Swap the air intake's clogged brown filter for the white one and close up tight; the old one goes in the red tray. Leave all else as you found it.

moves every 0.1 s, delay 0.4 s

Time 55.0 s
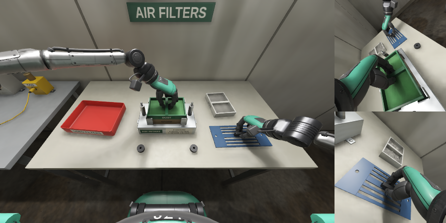C551 R582619313500600500500500600007t515535624i524557625m507557625r490543556l478542550e626544220 L499596334500600500400500500010t515466624i524441625m507441626r490460566l478461559e407529291 E500541

R500501500t501507498i499496499m499497499 L500494500t501490497r500500497l501500498
R500501500500499500500t500499500i500499500m500499500 L500483500r500500497l500500498
Ri500501500m500501500 L497470503500499500500
Rt500499500i500502500m500502500 L492460508500495500500m500506498r500499497l500500498e495480493
Rt500499500i500503500m500503500 L482462519500487500500
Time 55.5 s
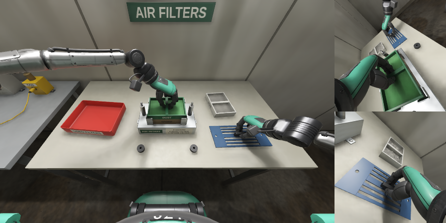C551 R582619313500600500500500600007t515535624i524557625m507557625r490543556l478542550e626544220 L499596334500600500400500500007t515464623i523441625m506441625r490460562l479461556e407530291 E500541

Rt500498500i500503500m500503500 L470472532500479500500
R499492500t500493500i500508500m500508500r500498504l500499503 L461488542500473500500t500489497r499499499l500499499
R499480501t500495500r500499504 L458501547500470500500e490495493
R497470513t500498500i500504500m500504500r500498507l501498506 L458511547500470500500e494497495
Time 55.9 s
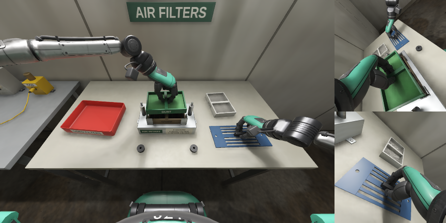C551 R582619313500600500500500600011t515532624i524558626m507558625r490543556l478542550e626544220 L497586336500600500400500498007t515464624i523441625m506442625r490460559l479461554e406525289 E500541

R494467533500498500500t500498500i500503500m500503500l500499503 L459518545500470500500i500505499r500499499l500499499e498500499
R490474553500497500500r500500503 L459524545500471500500e502503502
R487486566500497500500r500500502l500500502 L460529545501472501500
R486497571500497499500r500500502 L462533543501473501500
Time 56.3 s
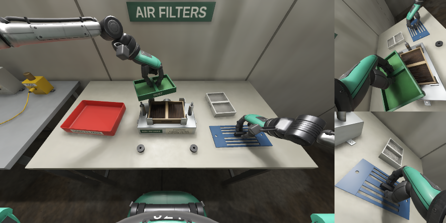C551 R582616313500600500500500600023t515527624i524565626m507566625r490542559l478541553e626544218 L483579352500600500407500463007t515464624i523441625m506442625r490458557l479460552e401521285 E500541

R486504570500496499500 L465536540501474501500
R488507560501497500500r500500502l500500502e476490559 L468540536501477500500
R491506546502498500500 L472544531501480500500
R495504529502499500500 L479544523501485501500
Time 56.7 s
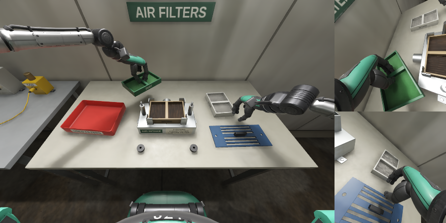C551 R578606332500600500496500600027t515526624i524568626m507569625r490541564l478540556e625540238 L466588371500600499430500428007t515464624i524441625m506442625r490458556l478459551e402522286 E500541

R498504512l501499501 L488539513501491501500
L496530506501496501500
L500522501
L501514500
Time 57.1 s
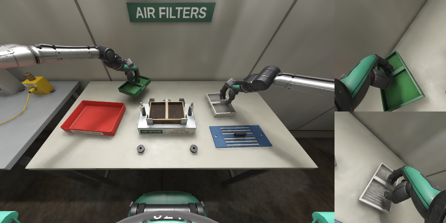C551 R573608357500600499492501600028t515526624i524568626m507569625r490541566l478540559e617536262 L453605386501600499458500409007t515464624i524441625m506442625r490458556l478459551e408529291 E500541

L500507500
hold
hold
hold
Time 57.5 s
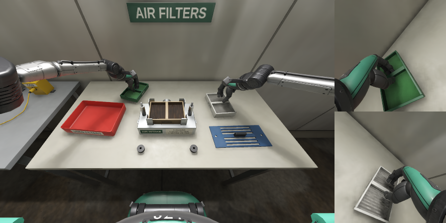C551 R572609361500600500492500600028t515525624i524568626m507569625r490541566l479539560e615536265 L449618390500600500465500406007t515464624i524441625m506442625r490458556l478459551e412537294 E500541

hold
hold
L501499499
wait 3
Lt500495498i499502499m500503498
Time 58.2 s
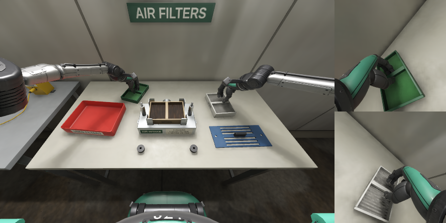C551 R573609361500600500492500600028t515525624i524568626m507569625r490541566l479539560e615536265 L449620390500600500465500406007t515464624i524441625m506442625r490458556l478459551e413539294 E500541

L500500500500499499500t501500500i500501500m500501500
Lt500501500i500499500m500499500
Lt500501500i500498500m500498500
Lt500502500i500497500m500497500
L500498499t500502500i500497500m500497500
L500488499t500507500i500494500m500493500r500500503l500500502
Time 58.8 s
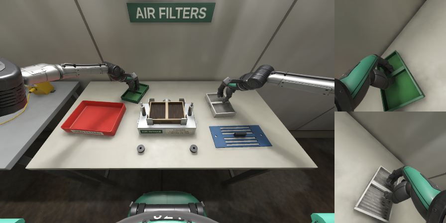C551 R573609361500600500492500600028t515525624i524568626m507569625r490541566l479539560e615536265 L450620390500600500466500406009t515465624i523441625m506441625r490458556l478459551e413538294 E500541

L502477497500502501500r500501504l500501503
L509468489500507501500i500496500r500503504l501502506
L519464478500513500500r500501505
L529465468500520500500t500502500i500498500m500499500l500500503
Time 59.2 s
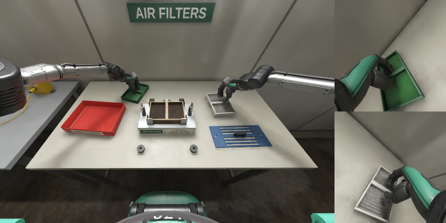C551 R573609361500600500492500600028t515525624i524568626m507569625r490541566l479539560e615536265 L450620389501600500466500406015t515468624i524438625m506438625r490458556l478459551e412538294 E500541

L536470460499526500500r500499503l500500502
L540475456499529500500t500501500r500500502l500500502e486492490
L541479454499530500500r500500502e490493492
L542482453499530500500
